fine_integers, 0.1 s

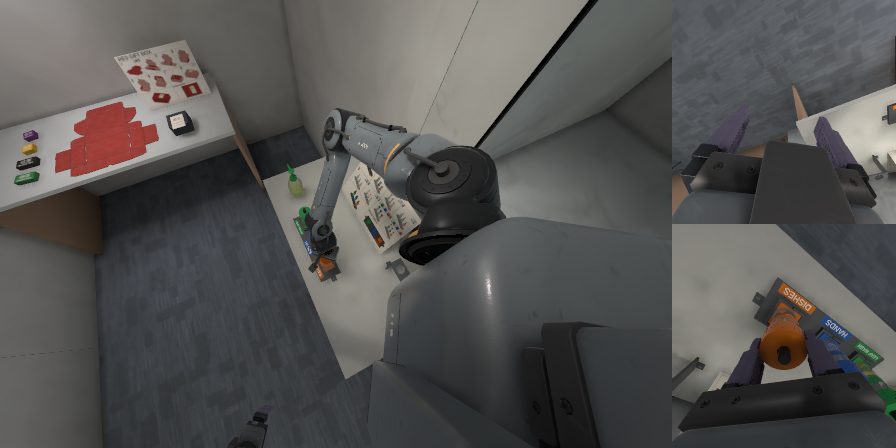R 254 -302 144, 0 1 -100, 99 -16 0, 56. L 315 235 315, 0 0 -100, 0 -100 0, 94. Base. Head -80 66. Camera 170 -58 1071, 7 -40 -91, -98 -18 0
25436,-30184,14386,-23805,-20354,-153,5610,31469,23542,31451,-31407,2,-1,9400,0,0,0,-13942,11529

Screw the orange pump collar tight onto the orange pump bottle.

25442,-30179,14400,-23798,-20342,-163,4972,31460,23502,31443,-31416,0,0,9400,-4,0,-1,-13924,11528
